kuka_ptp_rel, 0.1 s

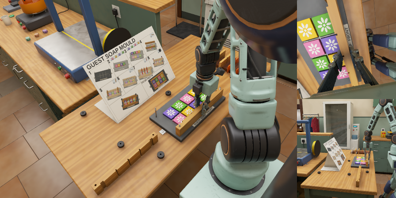R joints 45 23 7 133 -6 24 56, 299 -216 59, 0 0 -100, -100 0 0, 23. Torso joints 412. Base. Camera -51 341 774, 56 -44 -70, -69 -72 -10

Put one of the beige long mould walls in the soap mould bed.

PTP_REL {A1 0.01, A2 -0.06, A3 0.01, A4 0.04, A5 0.01, A6 0.01, A7 -0.02}
GRIP(32.5)
